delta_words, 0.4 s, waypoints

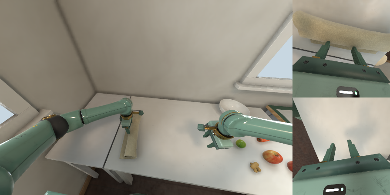R 317 502 224, 2 99 14, -3 -14 99, 39. L -113 589 359, 0 100 0, -9 0 -100, 68. Base. Head 8 42. Camera 659, 0 67 74, 100 0 0

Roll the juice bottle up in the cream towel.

R right 0 L right 10 up 23 near 1 ccw 1 B500500500 E501500
